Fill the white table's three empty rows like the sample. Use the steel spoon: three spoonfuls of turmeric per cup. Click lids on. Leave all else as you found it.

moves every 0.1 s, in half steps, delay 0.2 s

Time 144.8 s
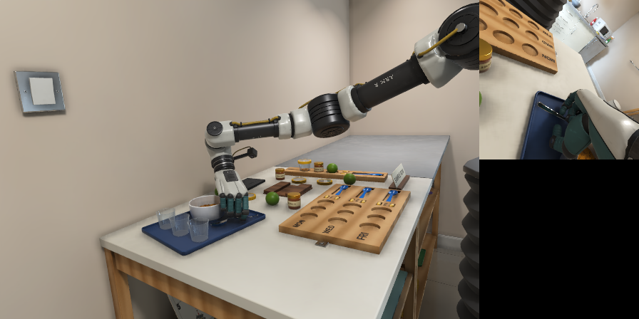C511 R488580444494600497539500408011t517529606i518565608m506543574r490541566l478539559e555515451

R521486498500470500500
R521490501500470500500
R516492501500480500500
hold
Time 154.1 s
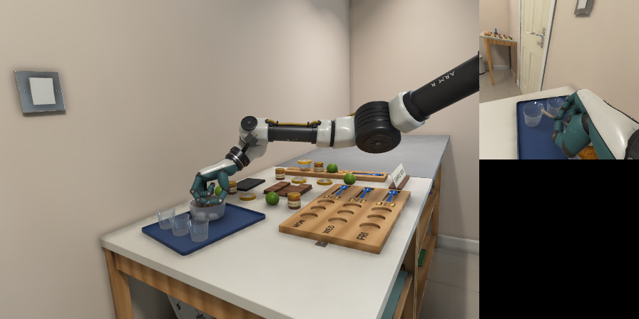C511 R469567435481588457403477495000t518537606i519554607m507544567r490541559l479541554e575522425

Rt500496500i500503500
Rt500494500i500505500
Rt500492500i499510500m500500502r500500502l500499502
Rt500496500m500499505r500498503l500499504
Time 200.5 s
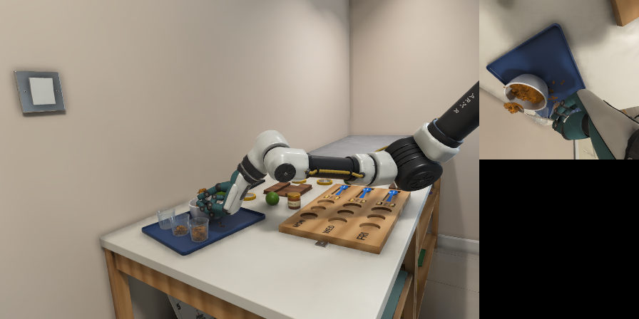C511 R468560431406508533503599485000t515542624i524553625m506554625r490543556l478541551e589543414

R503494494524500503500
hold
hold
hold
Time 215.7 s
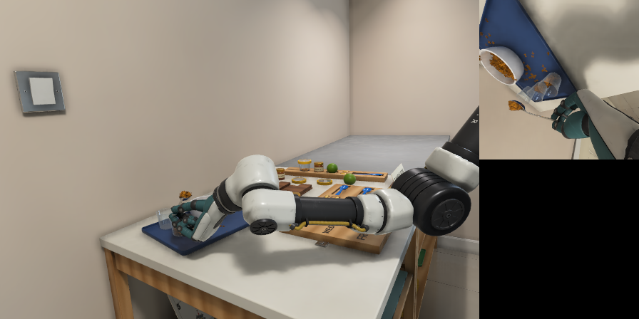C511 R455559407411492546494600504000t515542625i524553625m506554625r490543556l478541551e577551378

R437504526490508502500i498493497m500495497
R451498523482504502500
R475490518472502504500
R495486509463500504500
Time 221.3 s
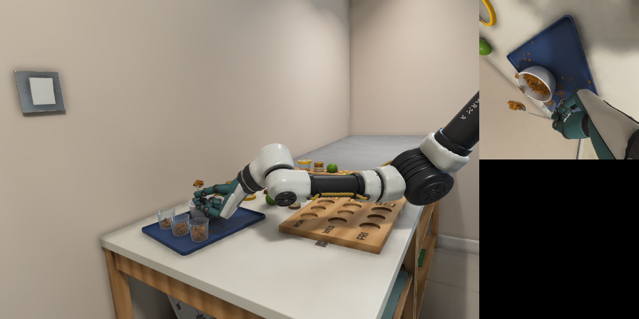C511 R466556431406491534493600505000t515542624i523554626m507554625r490543556l478541551e589548406

R440456488499516501500
R435476470499516501500
R437504453499516499500
R444520445499514499500
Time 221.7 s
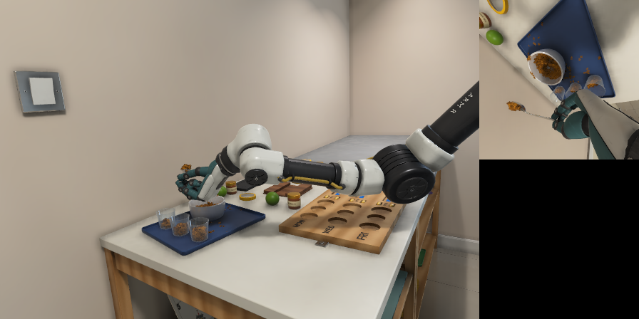C511 R455547431410491542493600505000t515542624i523554626m507554625r490543556l478541551e576544400

R455536442500512500500
R464544445499510501500
R470550447497508500500
R474550454494506500500
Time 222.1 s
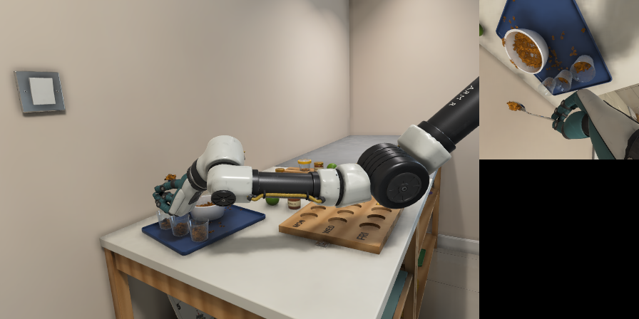C511 R444552421414492550494600505000t515542624i523554626m507554625r490543556l478541551e563540383

R486528471482502502500
R495504487468500505500
R501486499459500506500
R504482504458500504500
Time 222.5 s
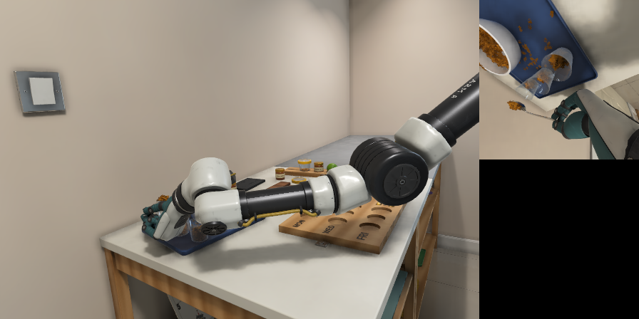C511 R439561414416496554493600496000t515542624i523554626m507554625r490543556l478541551e556535375

R505472507459500506500
R503466508461498504500
R503462508461498504500
R503462511458498504500
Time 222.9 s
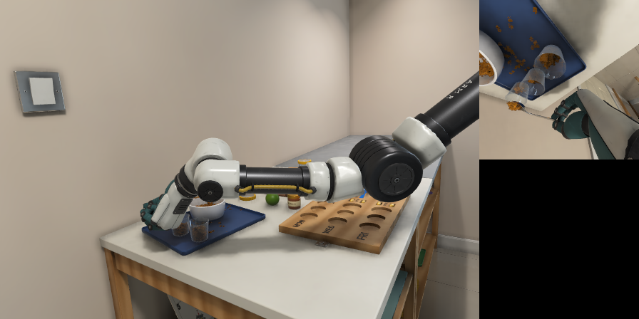C511 R439557415416510553488593464000t515542624i523554626m507554625r490543556l478541551e557535382

R505466513458500504500
R505464518459500506500
R505466521459500506500
R507470525459500506500
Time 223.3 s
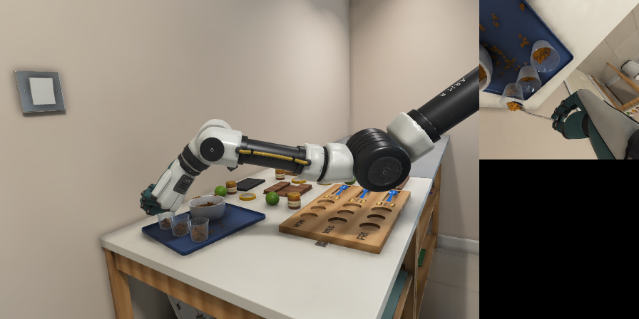C511 R439551418415522548485578439000t515542624i523554626m507554625r490543556l478541551e558532391

R505472527458500504500
R507472528458498504500
R507472531459498506500
R508474529462500506500
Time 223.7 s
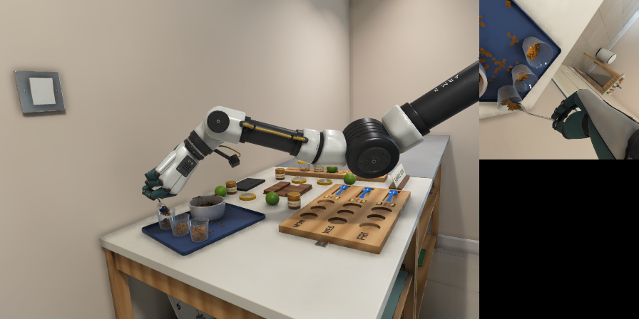C511 R440547422414531541483559421000t515542624i523554626m507554625r490543556l478541551e559529399

R505466518475500504500
R507456507
R530452506496494502500
R559456513494488500500
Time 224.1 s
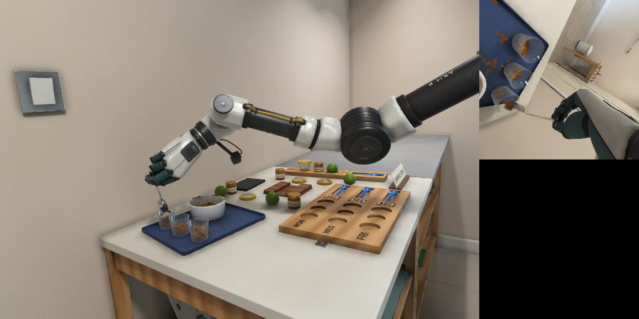C511 R441540428413536534482540410000t514542624i523554626m507555625r490543556l478541551e560523409

R587466529493482499500
R605478534490478499500
R600496530489480500500
R587508524490482502500t502511496i499492497
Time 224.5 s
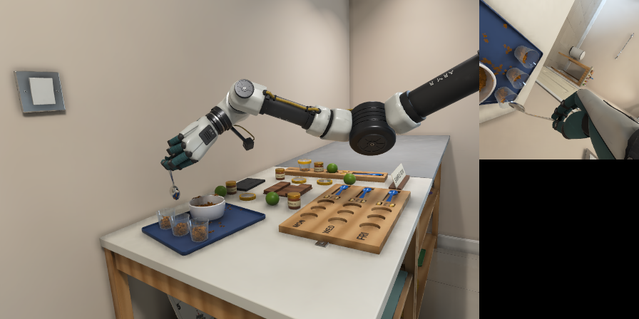C511 R453534431411538525490536407000t514542624i523554626m507555625r490543556l478541551e570522421

R567518516492486500500
R540530510496490499500
R517542505
R504548501
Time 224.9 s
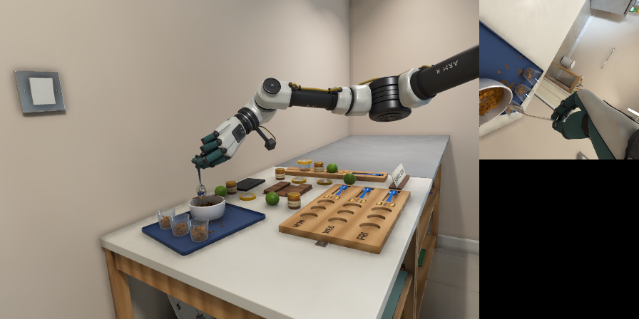C511 R469537435408538512500530404000t515542624i524553625m507555625r490543556l478541551e590507441

R504546498503500500500
R504542493510500501500
R505538486518500501500
R505532474530500503500
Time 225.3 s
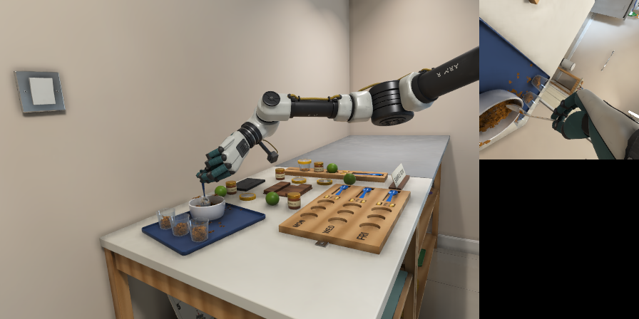C511 R469547435408538511501531405000t515542624i524553625m507555625r490543556l478541551e591509441

R505526472537500504500
R503524476540500504500
R504526484541502503500
R503528491543502504500
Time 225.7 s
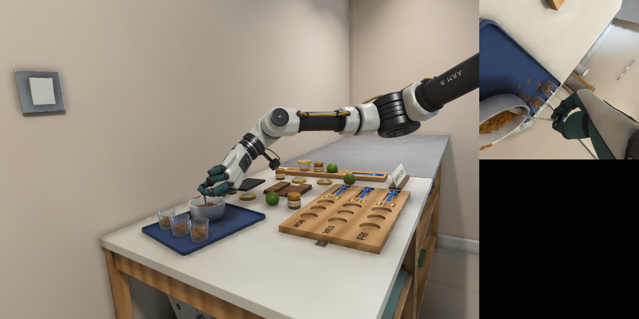C511 R470554431408533518501550413000t515542624i524553625m507555625r490543556l478541551e592517438

R501526496543500504500
R501524501540500504500
R500518511531500504500
R500510530517500502500
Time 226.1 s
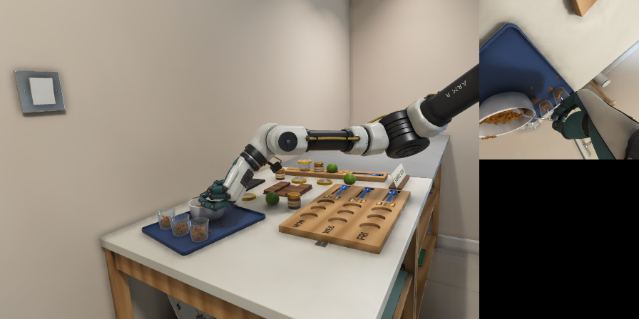C511 R470560430407525527500573432000t515542624i524553625m507555625r490543556l478541551e593528431

R499500537510502501500
R500500527518502501500
R502504507530500503500
R503508491538500503500
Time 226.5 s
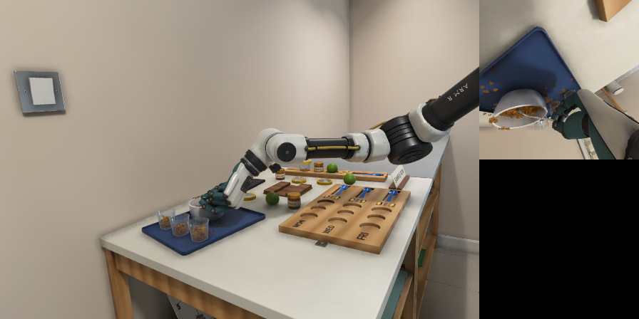C511 R469562436407520531498581442000t515542624i524553625m507555625r490543556l478541551e593531429

R504510484541500503500
R501512482541500506500
R504510481541500506500
R504504481543502504500
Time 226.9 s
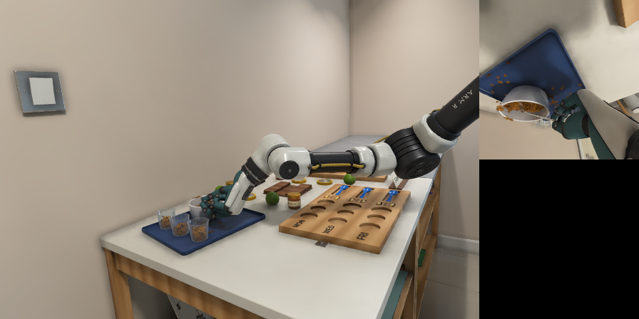C511 R470564435406510534497594465000t515542625i524553625m507554625r490543556l478541551e593538422

R504494484543502504500
R502490489540500504500
R503488491534500504500
hold
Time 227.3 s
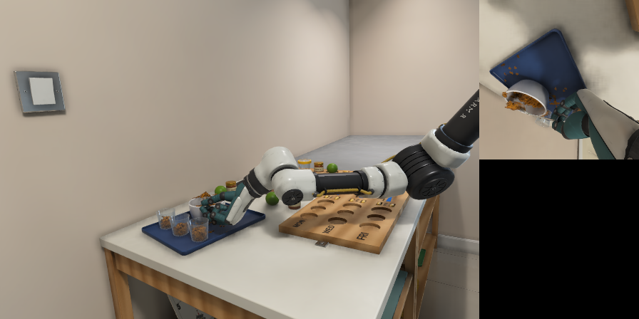C511 R470565432406497535494600493000t515542625i524553625m507554625r490543556l478541551e593547411

hold
hold
hold
hold
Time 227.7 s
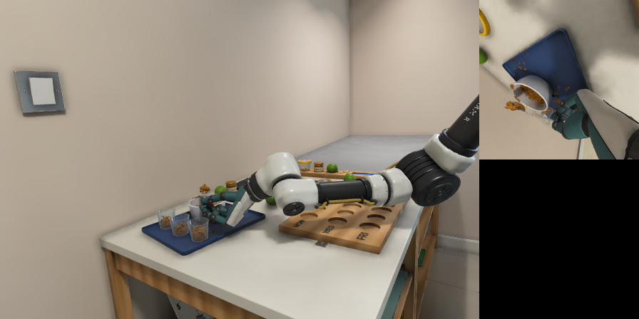C511 R470564431407492535493600505000t515542625i524553625m507554625r490543556l478541551e593549407

hold
hold
R494470497t502513496m499497499
R486444498500504500500
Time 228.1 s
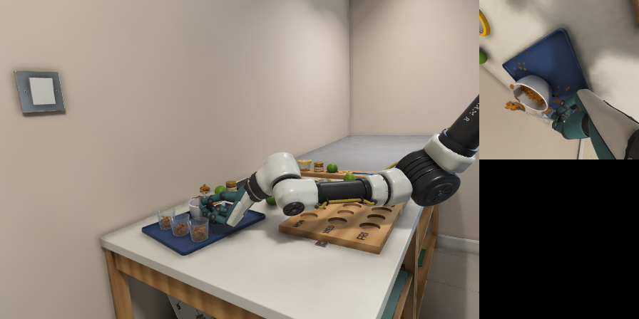C511 R470564431407492535493600504000t515542625i524553625m507554625r490543556l478541551e593549407

R477424495501506501500
R471424493500506500500
R463424487500508500500
R454430482500510500500
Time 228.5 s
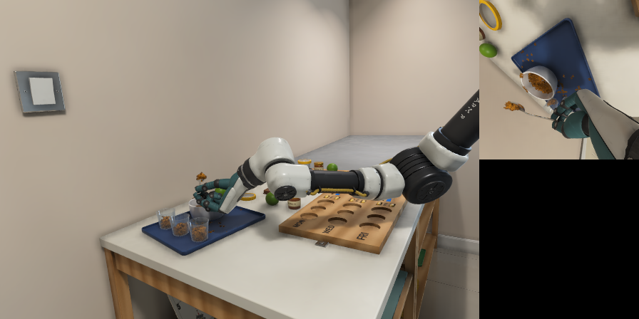C511 R466553431407492537493600505000t515542625i524553625m506555626r490543556l478541551e589548407

R444450472499512501500
R436470466499512501500
R438502458499512501500
R443524455499512501500
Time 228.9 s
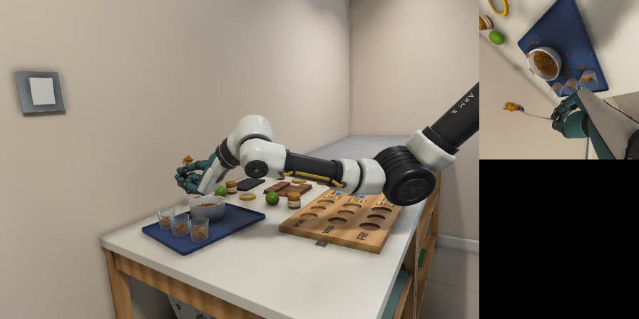C511 R454541427411492544493600504000t515542625i524553625m506555626r490543556l478541551e571543394

R452546455499510501500
R462554459500508500500
R469564463500506500500
R475564468499506501500
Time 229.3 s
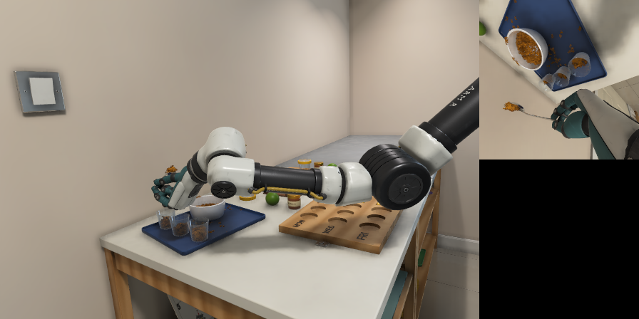C511 R444548419414492550493600504000t515542625i524553625m506555626r490543556l478541551e563540383

R484550477487504502500
R491526486475502504500
R497502494465500506500
R501488501461500504500
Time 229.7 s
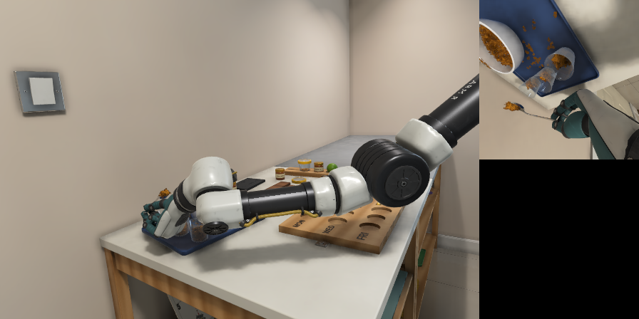C511 R439560414416494554492600499000t515542625i524553625m506555626r490543556l478541551e557536375

R503476506458498504500
R505470507458498504500
R503466508459500506500
R505464510461500504500
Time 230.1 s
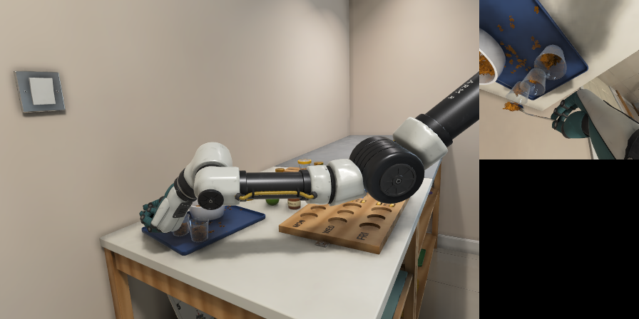C511 R439559415416506554488595471000t515542625i524553625m506555626r490543556l478541551e557535379

R505462513459500506500
R505462513458498504500
R505468518458498504500
R505466524458500504500
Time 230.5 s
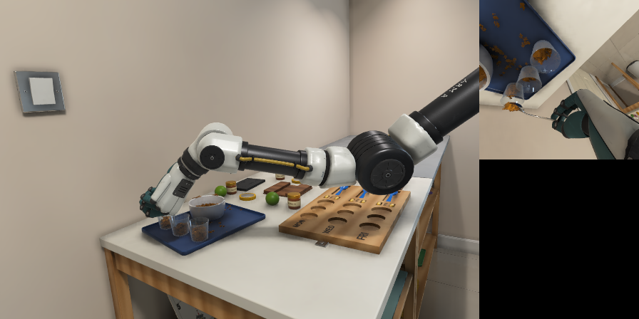C511 R439553417416518551485583446000t515542625i524553625m506555626r490543556l478541551e558534387

R507470525459500506500
R505470527459500506500
R507474528459500506500
R507472531459500506500
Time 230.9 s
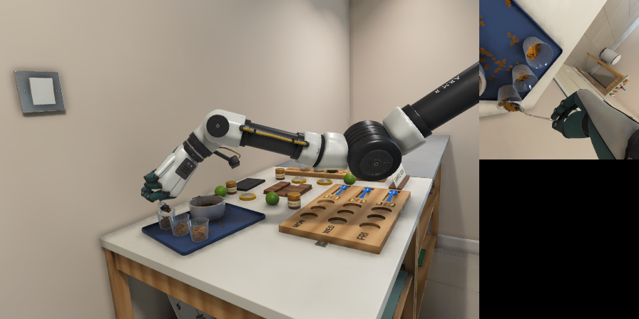C511 R440548421415528544482563424000t515542625i524553625m506555626r490543556l478541551e559530397

R507470525466498504500
R506464517479500502500
R510462504487508499500
R518462495491516495500
